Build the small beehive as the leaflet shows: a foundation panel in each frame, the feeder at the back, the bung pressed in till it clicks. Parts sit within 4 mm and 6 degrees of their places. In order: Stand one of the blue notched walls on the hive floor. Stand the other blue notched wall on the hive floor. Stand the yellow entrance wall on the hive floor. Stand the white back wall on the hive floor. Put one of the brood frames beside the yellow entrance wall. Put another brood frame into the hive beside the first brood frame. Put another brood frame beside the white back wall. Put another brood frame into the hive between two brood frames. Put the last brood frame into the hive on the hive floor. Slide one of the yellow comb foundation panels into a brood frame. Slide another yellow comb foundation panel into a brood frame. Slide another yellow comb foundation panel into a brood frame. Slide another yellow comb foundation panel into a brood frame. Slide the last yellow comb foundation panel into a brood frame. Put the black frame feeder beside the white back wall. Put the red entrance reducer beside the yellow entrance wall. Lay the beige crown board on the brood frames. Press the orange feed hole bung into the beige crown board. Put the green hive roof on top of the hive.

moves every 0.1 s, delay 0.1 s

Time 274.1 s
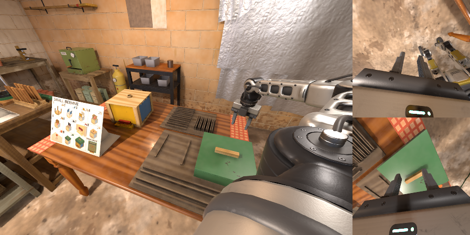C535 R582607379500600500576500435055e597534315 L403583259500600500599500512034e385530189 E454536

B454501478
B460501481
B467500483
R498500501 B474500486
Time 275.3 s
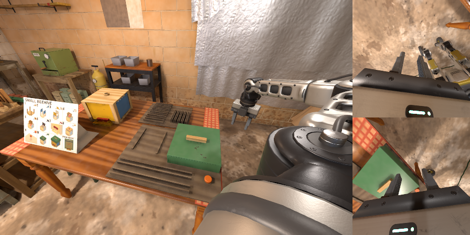C535 R582607379500600500576500435055e600534312 L403583258500600500599500512034e387530188 E454536

hold
R492506491
R483512481
R475518473500501500500
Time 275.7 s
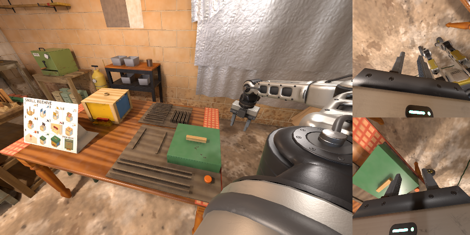C535 R580609376500600500576500435055e601534311 L403583258500600500599500512034e387530188 E454536

R470521468
R467523466500501500500
R467523466e501502499
R467523465499501501500
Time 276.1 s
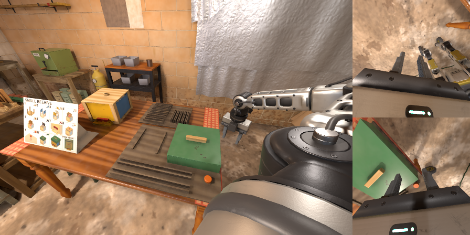C535 R567619363501600500575500434055e602532308 L403583258500600500599500512034e387530188 E454536

R467522465500502501500
R469525466
R469527468
R472530471499501500500
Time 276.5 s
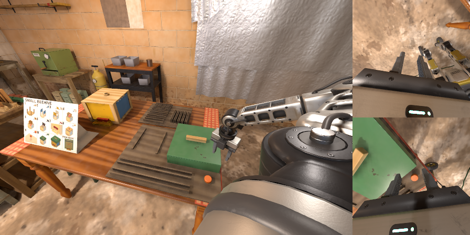C535 R553630347500600501574500433055e601533311 L403583258500600500599500512034e387530188 E454536

R476532474
R481530479
R485524484
R491517490
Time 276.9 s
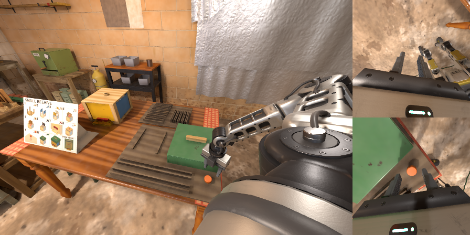C535 R543643337501600500573499432055e593537321 L403583258500600500599500512034e387530188 E454536

R496511496
R499505499
hold
hold
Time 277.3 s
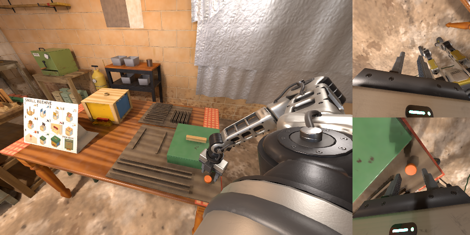C535 R541647335500600500573500432055e589539325 L403583258500600500599500512034e387530188 E454536

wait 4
R500500502
hold
hold
hold
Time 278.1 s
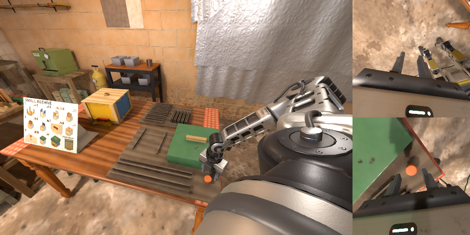C535 R541647335500600500573500432055e589539325 L403583258500600500599500512034e387530188 E454536

R500508500500501500500
R500516501
R500518501
R500516500
R500512499
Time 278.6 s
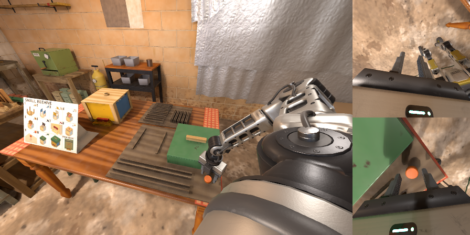C535 R541652336500600500573499431055e586541328 L403583258500600500599500512034e387530188 E454536

R499507500
R500503500
hold
hold
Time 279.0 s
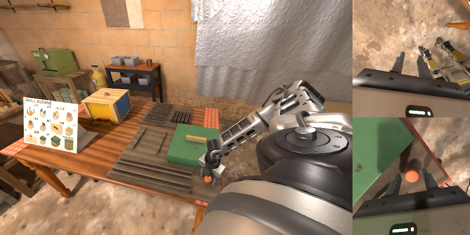C535 R541656336500600500573500431055e583543329 L403583258500600500599500512034e387530188 E454536

R500500500500500501460
R500500500500500501460
R500500500500500500460
R500500500500500500490
